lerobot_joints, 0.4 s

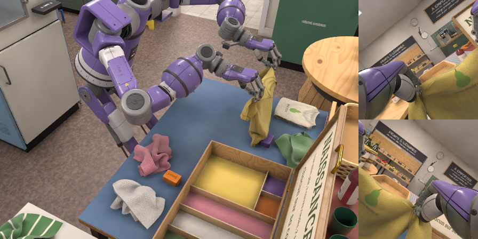R joints 86 38 -60 118 9 -79 65, 610 -101 1029, 53 0 -85, 85 0 53, 0, tips 18 47 121, 21 60 126, 4 56 126, -12 50 122. L joints 115 44 -95 118 16 -73 89, 610 106 1028, 53 0 -85, -85 0 -53, 0, tips 16 -49 121, 22 -59 126, 4 -58 125, -12 -52 122. Torso joints 416. Base. Camera 765 -1006 1699, -33 67 -66, 89 45 0
{"right_j1.pos": 85.9, "right_j2.pos": 38.3, "right_j3.pos": -60.1, "right_j4.pos": 117.9, "right_j5.pos": 8.5, "right_j6.pos": -79.1, "right_j7.pos": 65.3, "right_grip.pos": 0, "right_thumb_x.pos": 17.8, "right_thumb_y.pos": 46.7, "right_thumb_z.pos": 121.0, "right_index_x.pos": 21.0, "right_index_y.pos": 60.1, "right_index_z.pos": 126.3, "right_middle_x.pos": 4.0, "right_middle_y.pos": 55.8, "right_middle_z.pos": 125.6, "right_ring_x.pos": -12.4, "right_ring_y.pos": 49.9, "right_ring_z.pos": 122.0, "left_j1.pos": 114.9, "left_j2.pos": 44.2, "left_j3.pos": -95.0, "left_j4.pos": 118.1, "left_j5.pos": 15.6, "left_j6.pos": -73.2, "left_j7.pos": 89.0, "left_grip.pos": 0, "left_thumb_x.pos": 15.5, "left_thumb_y.pos": -48.7, "left_thumb_z.pos": 120.5, "left_index_x.pos": 22.0, "left_index_y.pos": -59.4, "left_index_z.pos": 125.8, "left_middle_x.pos": 4.1, "left_middle_y.pos": -57.8, "left_middle_z.pos": 125.2, "left_ring_x.pos": -12.4, "left_ring_y.pos": -52.2, "left_ring_z.pos": 121.9, "t1.pos": 416.2, "forward.pos": 0.0, "left.pos": 0.0, "turn_left.pos": 0.0}

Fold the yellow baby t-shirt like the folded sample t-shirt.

{"right_j1.pos": 78.6, "right_j2.pos": 41.4, "right_j3.pos": -63.0, "right_j4.pos": 126.7, "right_j5.pos": -2.3, "right_j6.pos": -81.1, "right_j7.pos": 70.3, "right_grip.pos": 0, "right_thumb_x.pos": 21.0, "right_thumb_y.pos": 77.6, "right_thumb_z.pos": 100.9, "right_index_x.pos": 19.9, "right_index_y.pos": 31.8, "right_index_z.pos": 112.9, "right_middle_x.pos": 5.2, "right_middle_y.pos": 42.9, "right_middle_z.pos": 118.2, "right_ring_x.pos": -12.5, "right_ring_y.pos": 49.8, "right_ring_z.pos": 122.0, "left_j1.pos": 110.1, "left_j2.pos": 46.5, "left_j3.pos": -98.7, "left_j4.pos": 126.9, "left_j5.pos": 4.1, "left_j6.pos": -79.5, "left_j7.pos": 95.2, "left_grip.pos": 0, "left_thumb_x.pos": 20.8, "left_thumb_y.pos": -78.5, "left_thumb_z.pos": 101.3, "left_index_x.pos": 19.8, "left_index_y.pos": -33.0, "left_index_z.pos": 113.3, "left_middle_x.pos": 5.0, "left_middle_y.pos": -45.5, "left_middle_z.pos": 118.6, "left_ring_x.pos": -12.5, "left_ring_y.pos": -52.1, "left_ring_z.pos": 121.9, "t1.pos": 415.6, "forward.pos": 0.0, "left.pos": 0.0, "turn_left.pos": 0.0}
